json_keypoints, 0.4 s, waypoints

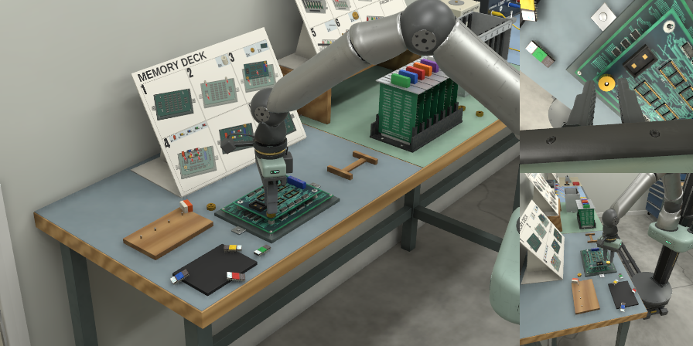R 613 96 63, 0 0 -100, 54 -84 0, 24. Base. Camera -7 1537 1004, 36 -80 -48, -92 -40 -2
{"arm": {"points": [613.2, 95.8, 183.2, 601.4, 114.9, 63.3, 625.2, 77.5, 63.2]}, "base": [0.0, 0.0, 0.000]}

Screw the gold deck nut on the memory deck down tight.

{"arm": {"points": [613.0, 95.5, 183.6, 590.6, 97.7, 63.6, 634.8, 93.9, 63.5]}, "base": [0.0, -0.1, 0.000]}
